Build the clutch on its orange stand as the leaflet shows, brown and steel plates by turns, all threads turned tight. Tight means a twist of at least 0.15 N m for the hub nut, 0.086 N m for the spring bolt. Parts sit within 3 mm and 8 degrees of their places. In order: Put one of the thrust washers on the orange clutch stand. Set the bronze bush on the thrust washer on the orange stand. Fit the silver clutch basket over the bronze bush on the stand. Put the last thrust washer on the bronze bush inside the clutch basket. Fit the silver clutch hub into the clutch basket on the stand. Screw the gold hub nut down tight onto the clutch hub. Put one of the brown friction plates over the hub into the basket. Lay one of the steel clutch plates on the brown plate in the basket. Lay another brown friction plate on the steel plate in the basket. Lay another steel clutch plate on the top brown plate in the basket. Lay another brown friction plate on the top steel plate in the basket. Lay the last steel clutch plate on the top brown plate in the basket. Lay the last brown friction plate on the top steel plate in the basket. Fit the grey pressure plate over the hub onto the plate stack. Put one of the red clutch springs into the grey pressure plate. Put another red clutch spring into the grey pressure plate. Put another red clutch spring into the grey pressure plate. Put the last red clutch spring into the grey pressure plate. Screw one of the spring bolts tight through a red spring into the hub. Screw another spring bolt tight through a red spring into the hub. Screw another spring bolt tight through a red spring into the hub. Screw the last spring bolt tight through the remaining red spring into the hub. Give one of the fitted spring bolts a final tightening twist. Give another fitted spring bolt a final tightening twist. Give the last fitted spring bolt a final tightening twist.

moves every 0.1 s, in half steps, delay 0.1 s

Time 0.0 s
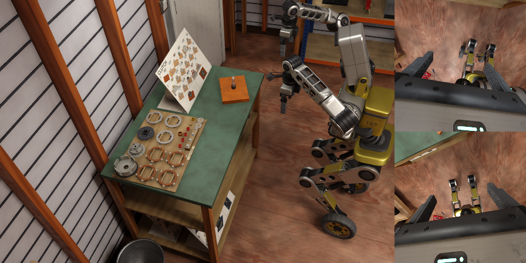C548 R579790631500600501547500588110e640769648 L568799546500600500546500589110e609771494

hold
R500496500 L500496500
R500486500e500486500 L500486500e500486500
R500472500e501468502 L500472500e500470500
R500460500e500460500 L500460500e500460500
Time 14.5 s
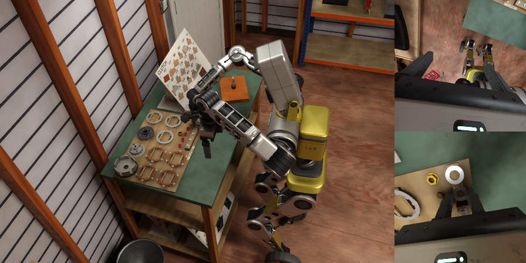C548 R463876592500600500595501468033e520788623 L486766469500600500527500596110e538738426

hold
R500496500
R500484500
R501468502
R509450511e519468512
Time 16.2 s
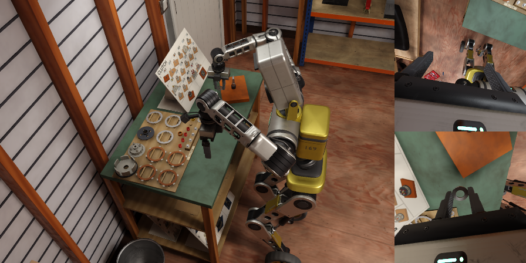C548 R498847638499600500597500476033e569787649 L486766469500600500527500596110e538738426

R559476574500496500500
R554478568
R547484561502498499500
R537502548
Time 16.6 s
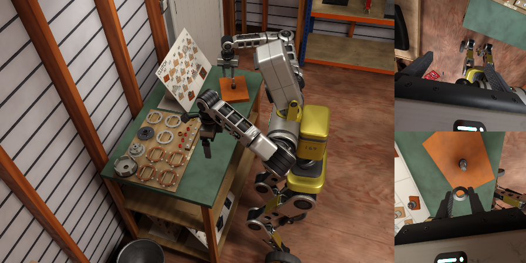C548 R510843653499600500598501478033e582792650 L486766469500600500527500596110e538738426

R527518535502498499500
R517526520
R507524508
R501514502
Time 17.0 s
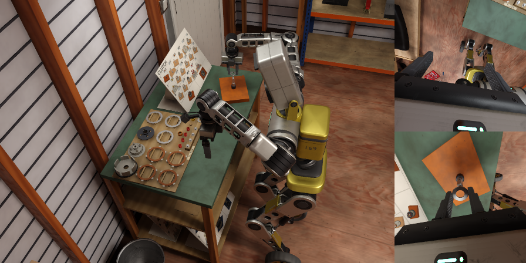C548 R514847659500600500598500479033e585794650 L486766469500600500527500596110e538738426

hold
hold
R499502498
R500506500
R500510500
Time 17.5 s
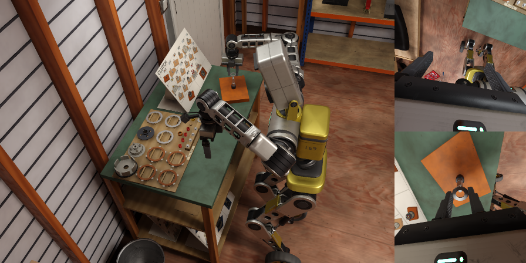C548 R513848659500600500598500479033e585795650 L486766469500600500527500596110e538738426

R501510502
R500510500
R500512500
R500512500
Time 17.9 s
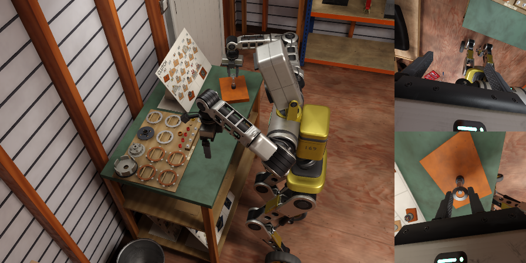C548 R513851659500600500598500479033e585795650 L486766469500600500527500596110e538738426

R500510500
R500510500
R500512500
R500512500
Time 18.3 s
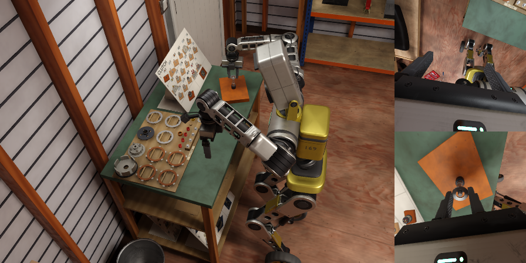C548 R513853659500600500598500479033e585795650 L486766469500600500527500596110e538738426

R500510500
R500510500
R500512500
R500512500
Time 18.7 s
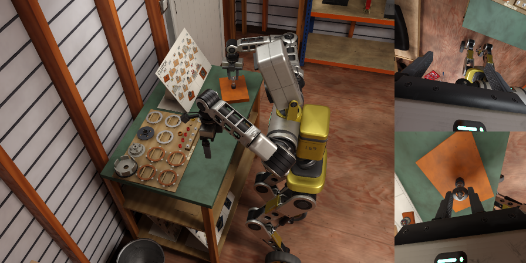C548 R514856659500600500598500479033e585796650 L486766469500600500527500596110e538738426

R500510500
R500510500
R500512500
R500512500
